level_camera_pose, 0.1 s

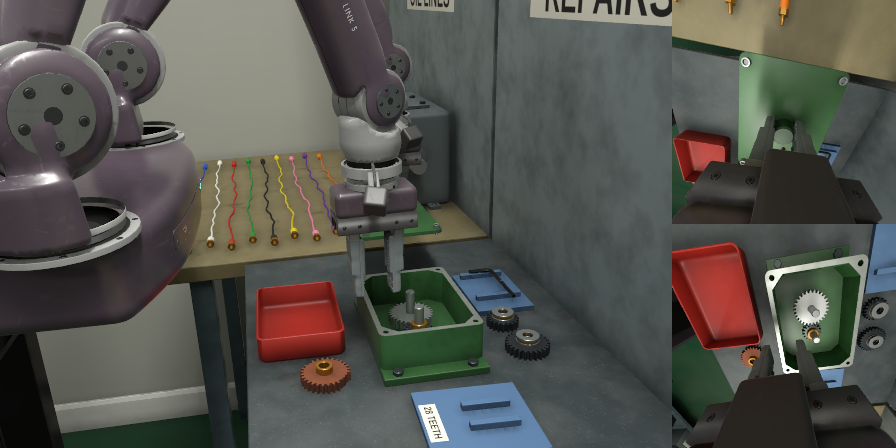R 30 335 707, 0 100 0, 98 0 18, 34. L 66 329 963, -1 100 0, 99 1 14, 27. Base. Camera 428, -2 34 94, 100 6 0
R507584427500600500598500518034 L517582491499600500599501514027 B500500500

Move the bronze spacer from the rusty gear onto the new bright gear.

R498584418500600499599500517034 L517582491500600500599500514017
